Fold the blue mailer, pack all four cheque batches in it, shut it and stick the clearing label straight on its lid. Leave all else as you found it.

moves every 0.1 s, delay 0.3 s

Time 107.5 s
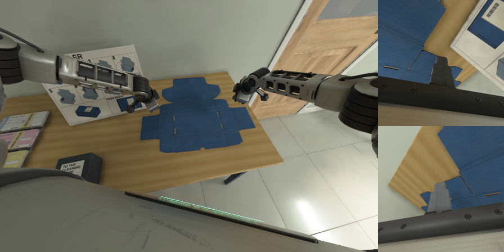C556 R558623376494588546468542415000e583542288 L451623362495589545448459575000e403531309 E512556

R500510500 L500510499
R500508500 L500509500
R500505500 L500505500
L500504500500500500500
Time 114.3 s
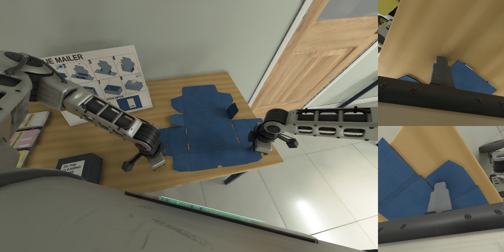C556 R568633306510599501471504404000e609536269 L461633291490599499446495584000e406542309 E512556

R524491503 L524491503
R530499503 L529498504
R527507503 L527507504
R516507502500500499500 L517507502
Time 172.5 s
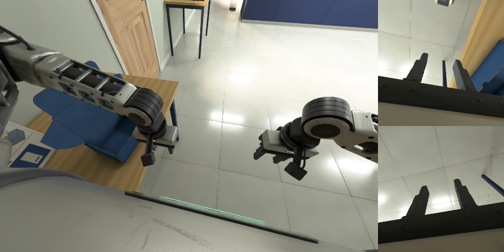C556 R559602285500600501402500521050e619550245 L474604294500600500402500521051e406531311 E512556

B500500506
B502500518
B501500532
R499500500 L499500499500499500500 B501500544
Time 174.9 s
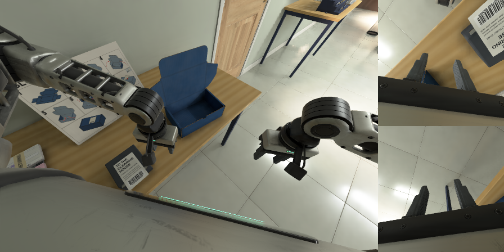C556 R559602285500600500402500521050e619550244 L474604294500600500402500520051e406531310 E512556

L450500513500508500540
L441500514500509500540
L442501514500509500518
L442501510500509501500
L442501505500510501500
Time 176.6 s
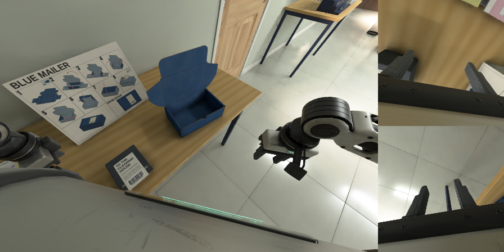C556 R559602285500600500402500521050e619550244 L394607278500600500424500565102e376528213 E512556

L485506446500503500500e516440509
L490506446500502500500e511446522
L494506445e507459525
L497508445500501500500e500474526
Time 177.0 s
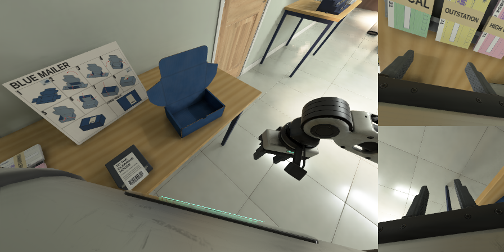C556 R559602285500600500402500521050e618550244 L381609256500600500430500571102e386507202 E512556

L499516456e489494524
L499523472e484512512
L500518487e490514501
Le497506499
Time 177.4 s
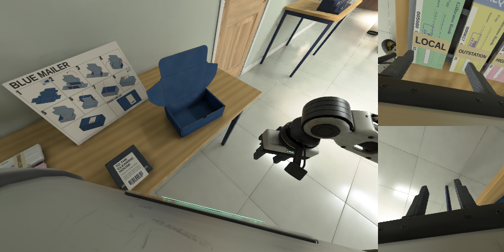C556 R559602285500600500402500521050e618550244 L378612232500600500432500573102e389488212 E512556

hold
hold
hold
L500500500
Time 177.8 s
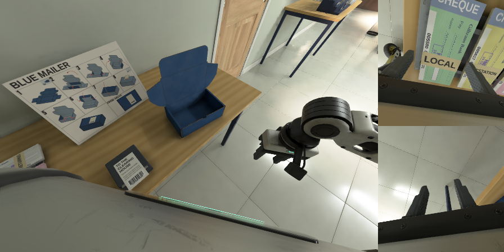C556 R559602285500600500402500521050e619550244 L378618224500600500432500573102e385492214 E512556

L498505500500501500500e497505500
L495514500500502500500e492514500
L495522499500502500500e490522497
L497525500
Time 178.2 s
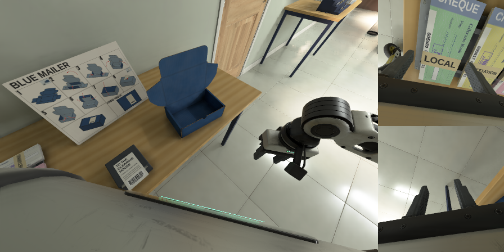C556 R559602285500600500402500521050e618550244 L378618224500600500432500573102e385492214 E512556

L499520500
L500510500
hold
hold
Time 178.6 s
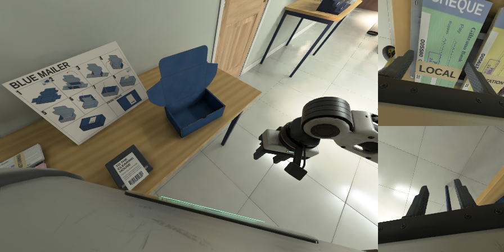C556 R559602285500600500402500521050e619550244 L376628224500600500434500575102e381501212 E512556

L500499500500501500460
L500500500500501500460
L500500500500500500490
L500500500500500500490
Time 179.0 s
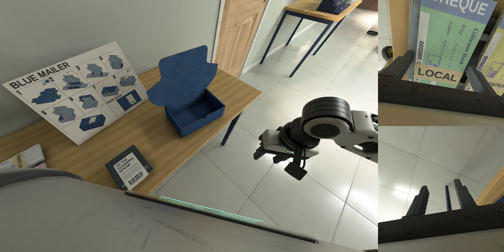C556 R559602285500600500402500521050e619550244 L376629224500600500434500575099e381504211 E512556

L500498500500500500490
L499484504500505500500
L499468509500510500500
L500465522500509500500
L500470537500506500500e502470543
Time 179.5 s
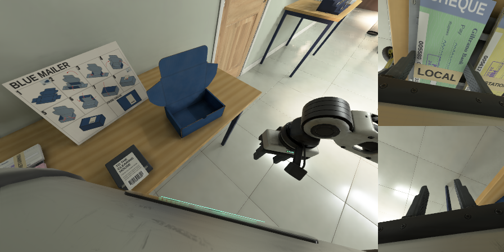C556 R559602285500600500402500521050e619550244 L376629224500600500434500575092e381503211 E512556

L500477551500504500500e503478541
L501483560e502486534
L508487563e501493522
L514488562
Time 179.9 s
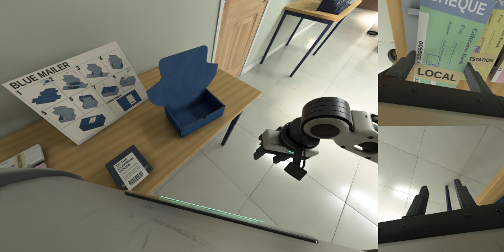C556 R559602285500600500402500521050e618550244 L376615233500600499444501583092e381489229 E512556

L521490558
L529492556
L537494554
L543495551
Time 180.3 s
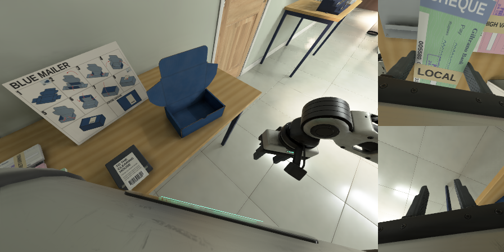C556 R559602285500600500402500521050e619550244 L379609260500600499445501584092e381485240 E512556

L548496546e483535518
L551497542
L555498536
L558499531
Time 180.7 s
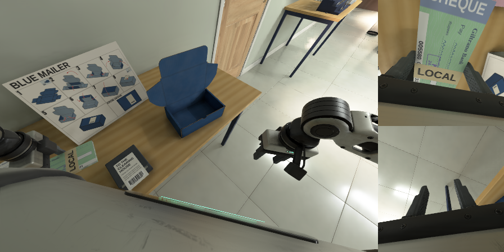C556 R559602285500600500402500521050e619550244 L395606283500600499445501584092e377492247 E512556

L559499526
L558500523
L559500523e524581545
L561501525e539569551
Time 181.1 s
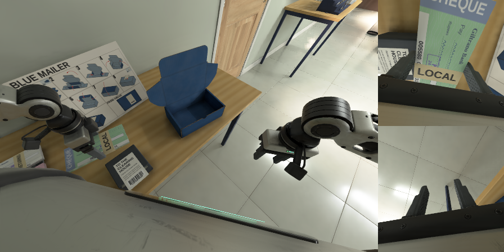C556 R559602285500600500402500521050e619550244 L419605299500600499445500584092e370516260 E512556

L562501528
L561502530
L559502534
L557503536
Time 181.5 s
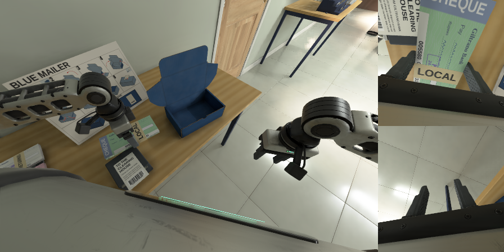C556 R559602285500600500402500521050e619550244 L445605310500600500445500583092e380550279 E512556

L554503538
L551503539
L548502539
L545502540
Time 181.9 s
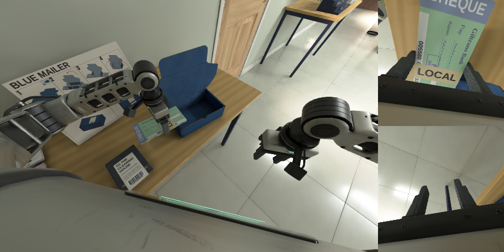C556 R559602285500600500402500521050e618550244 L471607325499600499445500583092e406565298 E512556

L543502541
L542503540
L530502528
L512500512
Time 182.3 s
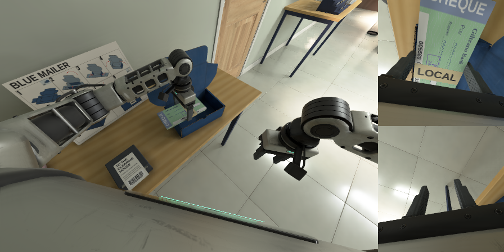C556 R559602285500600500402500521050e618550244 L492608342499600499445500583092e430565309 E512556

hold
hold
hold
hold
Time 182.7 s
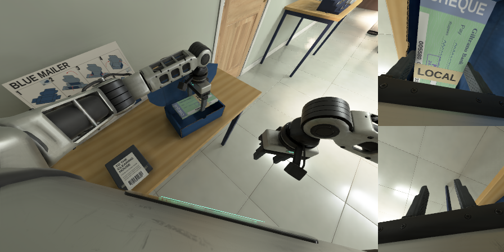C556 R559602285500600500402500521050e618550244 L505608354499600499445500583092e446560312 E512556

L500514500
L500528500
L500533500
L500531501
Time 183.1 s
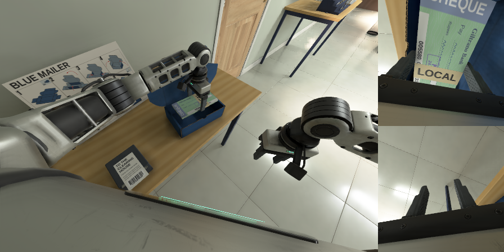C556 R559602285500600500402500521050e618550244 L504609354500600500445500583092e446560313 E512556

L500531500
L500530500
L500524500
L500516500
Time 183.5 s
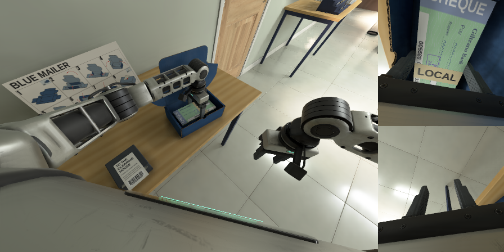C556 R559602285500600500402500521050e619550244 L504623354500600499445500583092e448565310 E512556

L500508500
hold
hold
L500500500500500500511
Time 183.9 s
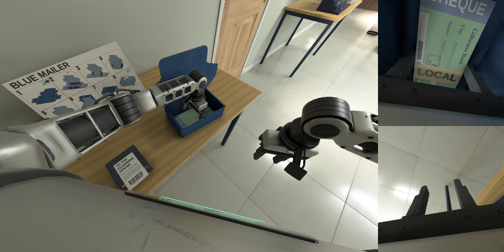C556 R559602285500600500402500521050e619550244 L504633354500600499445500584092e450568308 E512556

hold
hold
hold
L500496500
L500475500e492491507
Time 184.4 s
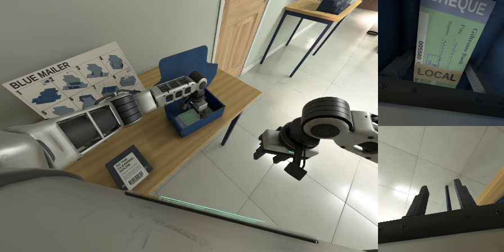C556 R559602285500600500402500521050e619550244 L504633354500600500445500584103e450568308 E512556

L500452499
L496445497
L491450493
L479464483
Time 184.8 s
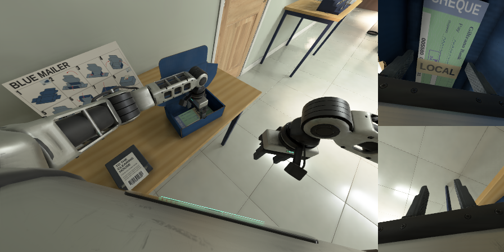C556 R559602285500600500402500521050e618550244 L504625354500600500445500584103e449566309 E512556

L465479472
L453491463
L447497459e439505481
L445500458e435493479
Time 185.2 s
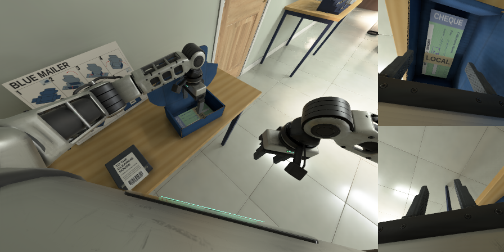C556 R559602285500600500402500521050e618550244 L498607348500600500445500584103e439562312 E512556

L444501459e436488474
L442501461
L441501463
L440501465
